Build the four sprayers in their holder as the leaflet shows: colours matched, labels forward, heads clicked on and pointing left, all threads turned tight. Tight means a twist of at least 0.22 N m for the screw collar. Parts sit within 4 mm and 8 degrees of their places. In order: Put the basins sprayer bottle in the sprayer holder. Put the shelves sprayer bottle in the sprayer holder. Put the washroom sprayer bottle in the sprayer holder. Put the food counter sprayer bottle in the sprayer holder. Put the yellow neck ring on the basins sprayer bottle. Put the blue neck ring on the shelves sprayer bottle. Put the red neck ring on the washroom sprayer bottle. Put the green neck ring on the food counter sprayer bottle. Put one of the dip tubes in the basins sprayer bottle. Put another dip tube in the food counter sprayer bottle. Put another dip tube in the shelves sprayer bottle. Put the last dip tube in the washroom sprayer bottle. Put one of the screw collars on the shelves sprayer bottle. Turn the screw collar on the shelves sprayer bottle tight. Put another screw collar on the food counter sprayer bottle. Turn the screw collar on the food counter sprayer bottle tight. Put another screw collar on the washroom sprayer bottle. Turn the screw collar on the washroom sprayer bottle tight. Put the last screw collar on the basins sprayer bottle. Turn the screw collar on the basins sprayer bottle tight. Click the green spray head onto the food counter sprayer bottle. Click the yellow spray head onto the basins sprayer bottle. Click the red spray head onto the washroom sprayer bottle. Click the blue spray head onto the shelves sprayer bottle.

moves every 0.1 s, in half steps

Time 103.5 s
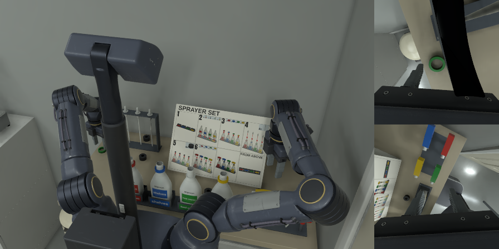C535 R571691456500600500523500403052e574642378 L395753569500600500583500444056e395651504

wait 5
L501498496
hold
L500498498
hold
hold
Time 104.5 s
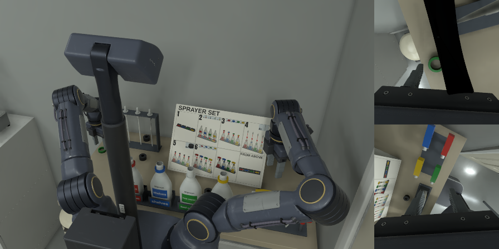C535 R571691456500600500523500403052e574642378 L396753569500600500583500444056e395651504

L500512498
L498526500
L498532500500500502500
L498528500
L500516498
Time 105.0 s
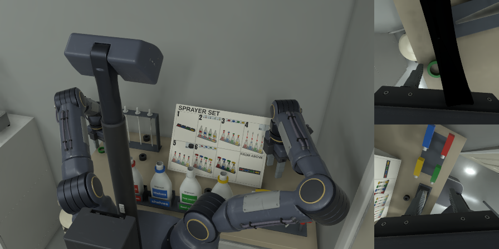C535 R571691456500600500523500403052e574642378 L396759569500600500583500444056e396654506

hold
hold
hold
L500498500500500500460
L500498500500500500460
L498498498500500500460
